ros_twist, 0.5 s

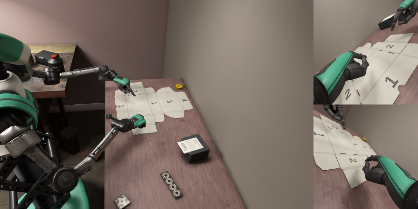R 583 -160 912, 29 16 -94, 85 41 33, 0, tips 33 78 94, 28 110 121, 5 40 64, -10 38 58, -22 37 55. L 636 136 928, 18 -29 -94, -70 63 -33, 0, tips 33 -78 94, 28 -106 124, 5 -40 64, -10 -38 59, -22 -37 55. Base. Camera 202 -972 1805, 40 67 -63, 88 -48 6

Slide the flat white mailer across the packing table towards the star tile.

right_twist: {linear: {x: 0.000, y: 0.000, z: 0.000}, angular: {x: 0.00, y: 0.00, z: 0.00}}
right_gripper: {position: 0.000}
right_thumb: {thumb_x: 0.000, thumb_y: 0.000, thumb_z: 0.000}
right_index: {index_x: 0.000, index_y: 0.000, index_z: 0.000}
right_middle: {middle_x: 0.000, middle_y: 0.000, middle_z: 0.000}
right_ring: {ring_x: 0.000, ring_y: 0.000, ring_z: 0.000}
right_little: {little_x: 0.000, little_y: 0.000, little_z: 0.000}
left_twist: {linear: {x: 0.023, y: -0.034, z: -0.033}, angular: {x: 0.09, y: -0.09, z: -0.06}}
left_gripper: {position: 0.000}
left_thumb: {thumb_x: 0.000, thumb_y: 0.000, thumb_z: 0.000}
left_index: {index_x: 0.000, index_y: 0.000, index_z: 0.000}
left_middle: {middle_x: 0.000, middle_y: 0.000, middle_z: 0.000}
left_ring: {ring_x: 0.000, ring_y: 0.000, ring_z: 0.000}
left_little: {little_x: 0.000, little_y: 0.000, little_z: 0.000}
cmd_vel: {linear: {x: 0.000, y: 0.000}, angular: {z: 0.000}}
